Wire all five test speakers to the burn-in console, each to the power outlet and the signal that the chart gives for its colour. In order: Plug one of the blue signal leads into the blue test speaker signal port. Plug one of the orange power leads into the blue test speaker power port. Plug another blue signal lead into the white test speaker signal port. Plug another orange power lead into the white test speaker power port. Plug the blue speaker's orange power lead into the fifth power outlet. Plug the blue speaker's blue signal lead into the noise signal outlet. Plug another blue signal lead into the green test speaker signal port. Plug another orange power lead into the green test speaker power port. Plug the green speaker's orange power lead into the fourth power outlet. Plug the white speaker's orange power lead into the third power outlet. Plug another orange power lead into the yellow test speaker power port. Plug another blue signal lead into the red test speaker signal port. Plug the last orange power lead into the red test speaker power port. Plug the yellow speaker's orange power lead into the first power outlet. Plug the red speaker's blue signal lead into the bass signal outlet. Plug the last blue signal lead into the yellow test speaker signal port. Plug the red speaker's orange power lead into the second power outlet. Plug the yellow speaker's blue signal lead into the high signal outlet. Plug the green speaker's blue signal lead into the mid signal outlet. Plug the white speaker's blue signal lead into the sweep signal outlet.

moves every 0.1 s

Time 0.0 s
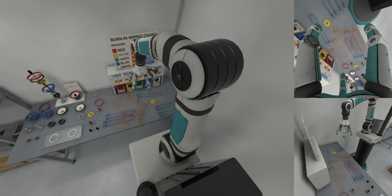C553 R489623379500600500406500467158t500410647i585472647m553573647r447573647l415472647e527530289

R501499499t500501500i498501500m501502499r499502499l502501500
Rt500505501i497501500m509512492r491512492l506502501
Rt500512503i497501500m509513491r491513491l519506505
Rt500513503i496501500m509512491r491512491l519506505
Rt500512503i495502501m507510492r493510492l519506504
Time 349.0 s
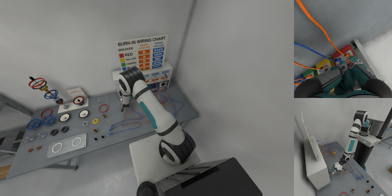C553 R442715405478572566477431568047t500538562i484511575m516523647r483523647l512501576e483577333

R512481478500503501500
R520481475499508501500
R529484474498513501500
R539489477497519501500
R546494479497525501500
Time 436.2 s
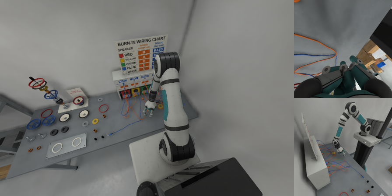C553 R504711362487591462457460419049t500541558i486509569m517523647r483523646l511500574e521562341

R493488523516526485500
R493489525518529487500t500498522
R493492526518532491500
R492495526517533495500
R493499526516534499500
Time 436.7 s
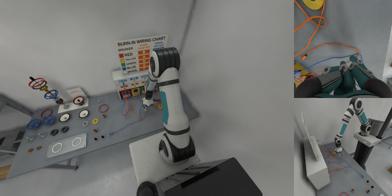C553 R500706377496600496414494449049t500540558i486509569m517523647r483523646l511500574e516554333

R493503527516535503500
R493505526515536506500
R494505521512530507500t500497523
R495504516508522507500
R496504513506518507500t500498522
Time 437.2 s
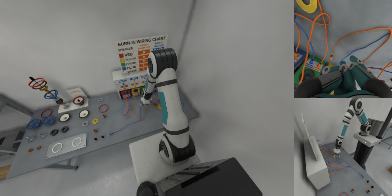C553 R496709390492597522400492501049t500540558i486509570m517523647r483523646l511500574e514556334

R496504513506517507500t500498522
R497504512506517506500
R497502510505514505500
R497501508504510505500
R498501506503508505500
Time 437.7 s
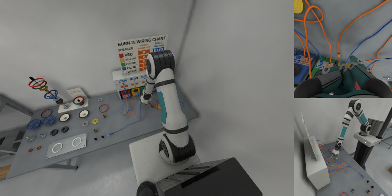C553 R494711397490594533406481527049t500541558i486509569m517523647r483523646l511500574e513559336

R499502506503507506500t500497523
R499502506503507506500
R498501506503508506500t500498522
R498501506503508505500
R498502506503508504500
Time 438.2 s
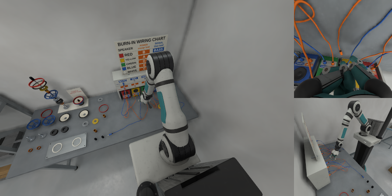C553 R492712400487591539412471538049t500540558i486509569m517523647r483523646l511500574e513561338

R498502506502508504500
R498502508503509506500
R496503514505516512500
R493506520506523518500t500497523
R492508523506525521500
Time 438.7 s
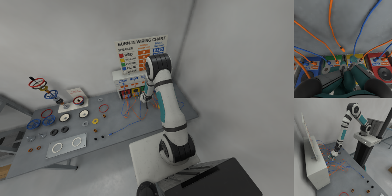C553 R489714408483585549432453556049t500540558i486509569m517523647r483523646l511500574e512566341

R492507523506524523500t500498522
R493506519504520522500t500498522
R496503513503514517500
R498501507502508510500
hold
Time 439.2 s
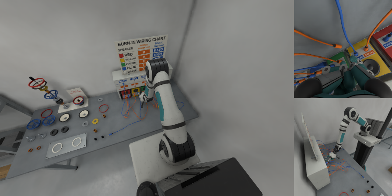C553 R486717417474575561470434569049t500540558i486509569m517523647r483523646l511500574e512574346

R501499500500500501500
Rt500497523
R501499500
R502501499t500498522
R504506497500499500500
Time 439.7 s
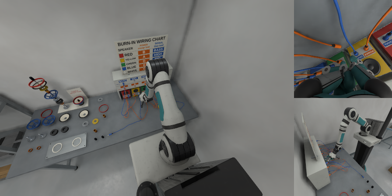C553 R486717417474575561471433569049t500540558i486509569m517523647r483523646l511500574e512574347

R507512494500498500500
R509518492501497500500
R508521493
R506519496500499500500
R503514498t500497523
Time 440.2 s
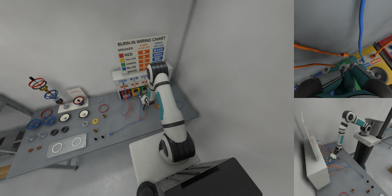C553 R489726414472574561469433567050t500541558i486509569m517523647r483524646l511500574e513581351

R502508498r500499500
R501504499t500498522
hold
hold
hold
Rm495493501r504492501
